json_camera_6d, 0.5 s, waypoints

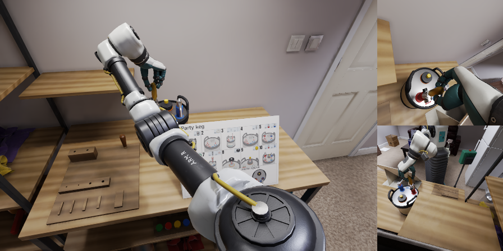R -143 -158 742, -3 79 61, 59 -48 65, 20, tips 15 29 124, 24 64 125, 7 66 125, -10 43 56, -22 42 51. Base. Head -56 38. Camera 699, 2 -78 -63
{"arm": {"position": [-0.143, -0.158, 0.742], "rotation": [-0.807, -0.378, 0.453, 0.589, -0.480, 0.650], "gripper": 0.020, "thumb": [0.015, 0.029, 0.124], "index": [0.024, 0.064, 0.125], "middle": [0.007, 0.066, 0.125], "ring": [-0.010, 0.043, 0.056], "little": [-0.022, 0.042, 0.051]}, "base": [0.000, 0.000, 0.000], "head": [-0.979, 0.663]}

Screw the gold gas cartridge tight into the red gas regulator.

{"arm": {"position": [-0.142, -0.157, 0.741], "rotation": [-0.904, 0.242, -0.354, -0.427, -0.566, 0.705], "gripper": 0.021, "thumb": [0.015, 0.029, 0.124], "index": [0.024, 0.065, 0.125], "middle": [0.007, 0.064, 0.125], "ring": [-0.010, 0.042, 0.059], "little": [-0.022, 0.040, 0.054]}, "base": [0.000, 0.000, 0.000], "head": [-0.978, 0.663]}
